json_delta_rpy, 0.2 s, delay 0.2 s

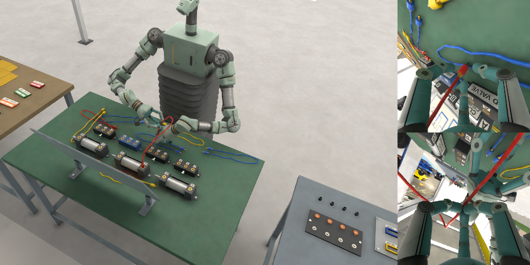R 447 61 187, 7 94 -34, -100 7 0, 2, tips 0 -12 133, 6 5 132, -6 5 131. L 433 27 42, 13 -66 -74, -36 66 -66, 40, tips 0 28 146, 24 -14 146, -24 -14 147. Base. Camera 1331 688 1234, -64 -29 -71, -46 88 6

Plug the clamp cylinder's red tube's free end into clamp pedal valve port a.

{"right": {"grip": 0.00}}
